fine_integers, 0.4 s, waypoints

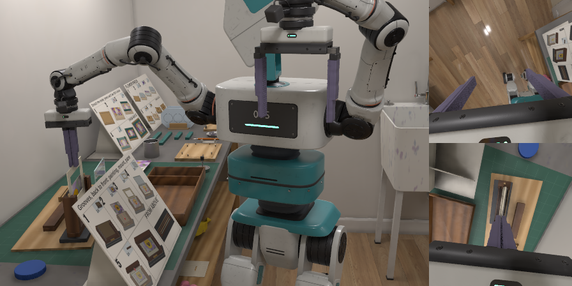R 299 -568 229, 0 0 -100, 47 -88 0, 2. L 466 203 479, 0 0 -100, 0 -100 0, 128. Base. Camera 1379 509 704, -85 -45 -28, -46 89 -4
29927,-56810,22944,30469,7568,-35,179,46556,20345,47910,-31414,0,-13,12800,0,0,0

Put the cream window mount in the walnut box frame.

29870,-56812,18257,30467,7560,-13,0,46556,20355,47912,-31417,0,-8,12800,-2,2,3
